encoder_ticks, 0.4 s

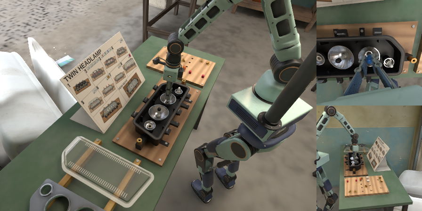R joints -49 30 4 114 -4 36 9, 306 349 77, 1 0 -100, 73 -69 1, 15. Torso joints 392. Base. Camera -259 779 765, 56 -37 -74, -49 -87 6
1492,2392,2090,3341,2003,2459,2148,15,392,0,0,2048

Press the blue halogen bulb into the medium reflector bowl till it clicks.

1491,2398,2089,3337,2002,2464,2149,0,392,0,0,2048
